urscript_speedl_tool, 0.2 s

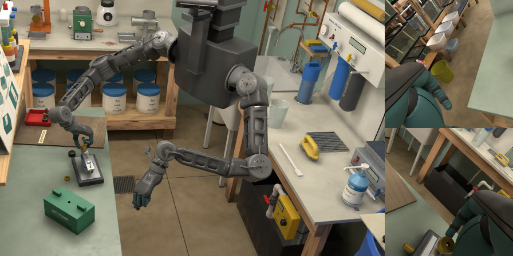R -352 1235 1671, 0 100 0, 88 0 48, 15, tips 15 25 124, 15 68 125, 6 43 74, -10 40 66. L -51 1154 1233, 0 100 -1, 54 1 84, 16, tips 15 -25 124, 15 -69 126, 7 -43 74, -10 -40 66. Base. Camera 1342, 6 54 84, 99 -12 0

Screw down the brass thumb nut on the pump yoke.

speedl(in_tool([0.000, -0.002, 0.000, 0.00, 0.00, 0.04]), a=5) # right
rq_move(232) # right
set_thumb([0.000, 0.024, 0.000]) # right
set_index([0.001, -0.017, 0.001]) # right
set_middle([0.000, 0.000, 0.000]) # right
set_ring([0.000, 0.000, 0.000]) # right
speedl(in_tool([0.000, 0.000, 0.000, 0.00, 0.00, 0.00]), a=5) # left
rq_move(214) # left
set_thumb([0.000, 0.000, 0.000]) # left
set_index([0.000, 0.000, 0.000]) # left
set_middle([0.000, 0.000, 0.000]) # left
set_ring([0.000, 0.000, 0.000]) # left
set_base([0.000, 0.000, 0.00])
